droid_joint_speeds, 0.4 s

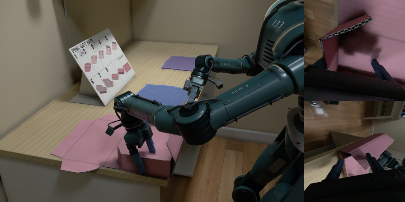R joints 19 37 -40 120 -119 65 -137, 383 -46 890, 19 68 -71, -18 73 66, 70. L joints 62 28 -76 68 77 -97 39, 475 196 820, -32 4 -95, 0 -100 -5, 109. Torso joints 428. Base. Camera 221 987 1441, 25 -86 -44, -96 -27 -2

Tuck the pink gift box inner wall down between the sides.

[0.09, -0.09, -0.04, -0.12, -0.01, 0.01, -0.01, 0.37, 0.00, 0.00, 0.00, 0.00, 0.00, 0.00, 0.00, 0.00, 0.000, 0.000, 0.000, 0.000]
